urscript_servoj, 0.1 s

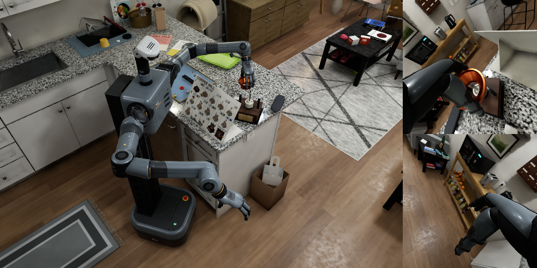R joints 52 93 -53 98 86 -51 20, 628 -446 314, 0 0 -100, 100 7 0, 96, tips 16 -13 122, 29 106 123, 6 107 124, -18 107 121. L joints 1 84 7 83 114 -83 -61, 470 541 254, -5 1 -100, -58 82 4, 96, tips 17 6 124, 30 -110 121, 6 -105 124, -17 -100 122. Torso joints 840. Base. Camera 739 -1152 1494, -23 66 -71, 95 30 -2
servoj([0.9139, 1.6180, -0.9192, 1.7076, 1.5003, -0.8859, 0.3425]) # right
rq_move(0) # right
set_thumb([0.016, -0.013, 0.122]) # right
set_index([0.029, 0.106, 0.123]) # right
set_middle([0.006, 0.107, 0.124]) # right
set_ring([-0.018, 0.107, 0.121]) # right
servoj([0.0248, 1.4580, 0.1295, 1.4573, 1.9868, -1.4415, -1.0614]) # left
rq_move(0) # left
set_thumb([0.017, 0.006, 0.124]) # left
set_index([0.030, -0.110, 0.121]) # left
set_middle([0.006, -0.105, 0.124]) # left
set_ring([-0.017, -0.100, 0.122]) # left
set_torso([0.840])
set_base([0.000, 0.000, 0.0000])

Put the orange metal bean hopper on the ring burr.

servoj([0.9134, 1.6196, -0.9187, 1.7092, 1.5020, -0.8855, 0.3426]) # right
set_thumb([0.017, -0.012, 0.122]) # right
set_index([0.029, 0.107, 0.123]) # right
servoj([0.2903, 1.3833, -0.0538, 1.3686, 1.9262, -1.5307, -1.1182]) # left
rq_move(37) # left
set_thumb([0.018, -0.016, 0.127]) # left
set_index([0.032, -0.102, 0.124]) # left
set_middle([0.005, -0.095, 0.125]) # left
set_ring([-0.018, -0.097, 0.122]) # left
set_base([0.000, 0.000, 0.0004])
